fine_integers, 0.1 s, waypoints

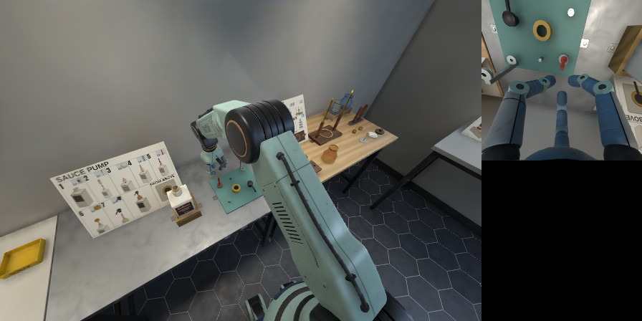R 588 134 158, 5 -8 -100, 18 98 -7, 24, tips 0 -20 147, 17 10 147, -17 10 147. Base. Camera 48 185 795, 64 -21 -74, -31 -95 0
58831,13377,15802,2746,30691,-1089,2370,0,-1984,14692,1746,1022,14665,-1667,1007,14672,0,0,0

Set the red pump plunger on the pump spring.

59052,12853,11506,2801,31357,-34,2385,0,-1984,14696,1762,1039,14674,-1687,1024,14683,28,-29,3
